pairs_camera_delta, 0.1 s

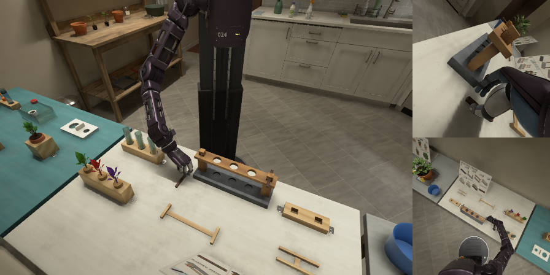R -92 141 892, 1 82 58, 88 26 -39, 21, tips 13 22 104, 20 55 105, 6 56 105, -8 34 55, -18 33 50. Base. Camera 724, 0 -75 -66

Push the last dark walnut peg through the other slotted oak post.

position x=-1 y=+11 z=+8 rotation rx=-0.1 ry=+0.0 rz=+0.1 grip=-3 thumb thumb_x=-1 thumb_y=+0 thumb_z=+0 index index_x=+0 index_y=-1 index_z=+0 middle middle_x=-1 middle_y=-1 middle_z=+0 ring ring_x=+0 ring_y=-1 ring_z=+0 little little_x=+1 little_y=+0 little_z=+0 | base forward=+0 left=+0 turn_left=+0.0
